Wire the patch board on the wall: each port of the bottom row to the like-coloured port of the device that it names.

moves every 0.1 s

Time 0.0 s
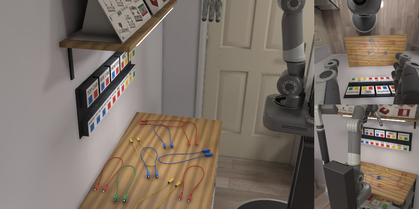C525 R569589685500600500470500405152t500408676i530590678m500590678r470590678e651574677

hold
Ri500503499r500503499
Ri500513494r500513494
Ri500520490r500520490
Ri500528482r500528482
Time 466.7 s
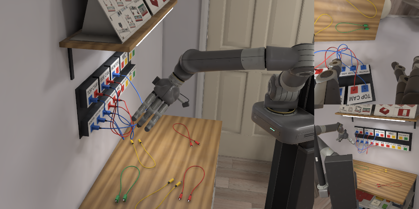C525 R493669583440580499482485403148t500414679i530625657m500585680r470624658e631604563

hold
Rt500502499m500497499r500501499
R503502499501498499500t500512500m500489500
R509504498504494498500
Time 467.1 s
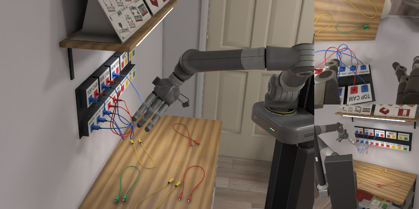C525 R494670583440580499483486402150t500412677i530625657m500585679r470623659e631604563

R520509495509486495500t500510499m500489499
R531514491514478493500t500508499m500490499
R539520489517471491500t500507499m500490499
R543523489518466490500t500506500m500488500
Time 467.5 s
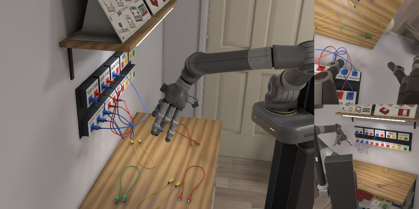C525 R506676579449586498514506401124t500424676i530625657m500571678r470623659e638601564

R542526491518463489500t500506500m500487500
R540529493517461488500t500507500m500487501
R538533495516458488500t500508499m500488500
R536535496514456488500t500509499m500488500
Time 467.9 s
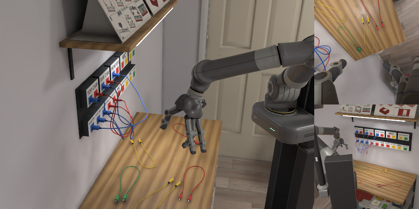C525 R523687576464593496562521425105t500430676i530625657m500558678r470623659e642596568

R535536497512454488500t500509500m500488498
R533536498510453488500t500509500m500488492
R533537498507453489500t500509500m500488487e484495506
R533536498504453489500t500510500m500488484e483498504
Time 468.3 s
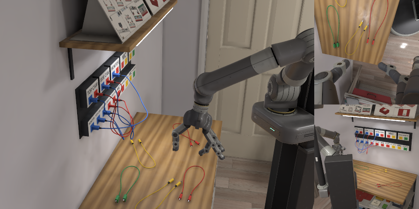C525 R540705575487599494599513497077t500440676i530625657m500541671r470623659e638593571

R531534498502456490500t500510500m500489489
R526529498500462491500t500510498m500490494
R517519499499475494500t500512491m500490499
R509509500499487497500t500512487m500494500
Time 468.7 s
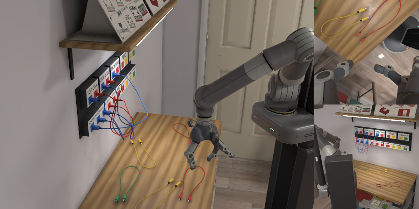C525 R552718574503600493586501550052t500452674i530625657m500528660r470623659e631593572

R504503500500495499500t500512484m500495500
R501501500500499499500t500511489m500497500
Rt500509494
Rt500507498
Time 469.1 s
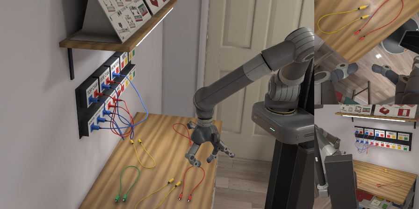C525 R553719574505600492584500555033t500467658i530625657m500523660r470623659e630593572

Rt500506500
Re497494506
Rt500504500i500499501m500498499e492487516
Rt500501500i500499500m500500499e489483522
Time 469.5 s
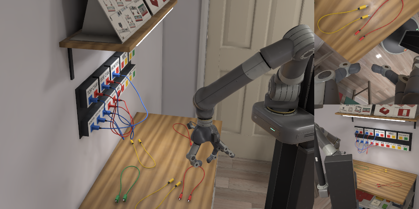C525 R553719574505600492584500554027t500472658i530625657m500523660r470623659e628591575

Rm500497499e488483523
Rt500503498i500495504m500493497r500499501e488485522
Rt500501500i500501499m500499500r500502498e489487521
Rt500502500i500502499m500502501r500503497e489488521
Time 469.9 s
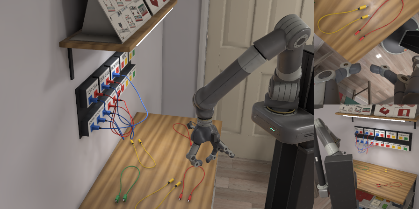C525 R553719574505600492584500554020t500474657i530622659m500518658r470622660e623584585

Rr500503497e489489521
Rm500503501r500504497e489491520
Re490492519
Rr500503498e490493518
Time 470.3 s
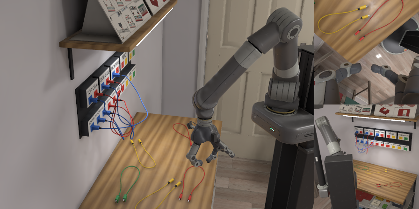C525 R553719574505600492584500554024t500475658i530625657m500522660r470624658e618580594

Re490494517
Re490494517
Re490495517
Re491496516
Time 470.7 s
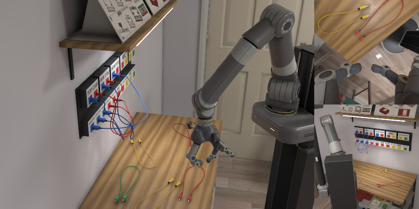C525 R553719574505600492584500554024t500475658i530625657m500522660r470624658e614578601

Re491497515
hold
Re497499506
hold
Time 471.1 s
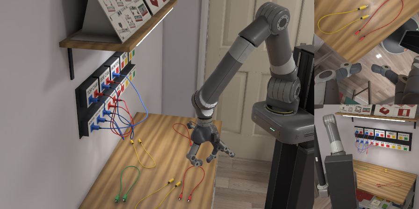C525 R553719574505600492584500554024t500475658i530625657m500522660r470624658e611577606

hold
hold
hold
B493500500
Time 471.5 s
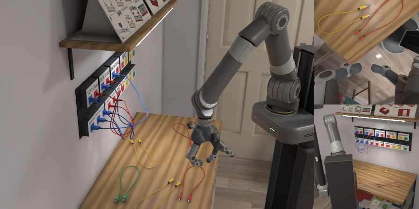C525 R553719574505600492584500554024t500475658i530625657m500522660r470624658e611577606

B480500500
B466500500
B455500499
R501499501 B446500499
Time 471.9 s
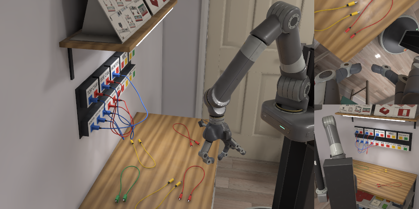C525 R568719580505600492584500554024t500475658i530625657m500522660r470624658e623577611

B441500499
B440500499
B442500500
B446500500
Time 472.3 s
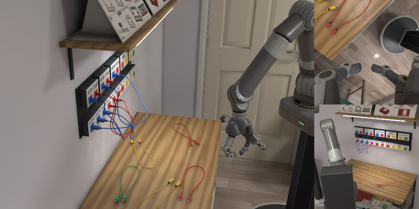C525 R592718590505600492584500554024t500475658i530625657m500522660r470624658e647577621

B454500500
B466500500
B479500500
B492500499
